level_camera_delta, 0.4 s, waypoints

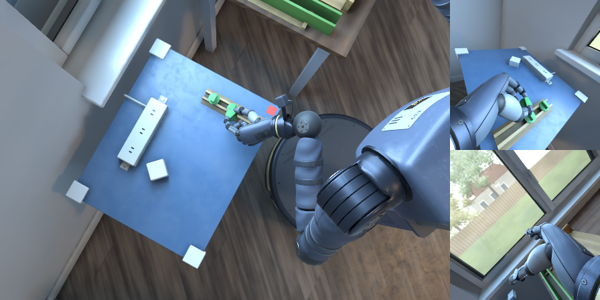R 258 882 568, -98 10 -18, -19 -13 97, 96, tips 15 -12 123, 21 106 124, 4 106 125, -13 107 122, -28 104 102. L 29 1134 212, -53 63 57, 73 0 68, 9, tips 15 -29 124, 15 -63 125, 7 -44 65, -10 -41 58, -21 -40 52. Base. Camera 1210, 1 99 10, 100 -1 0

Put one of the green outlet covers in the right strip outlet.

R500500500 L443499503500535501491t501483495i502515496m500499498r500499499l500500500 B500500500
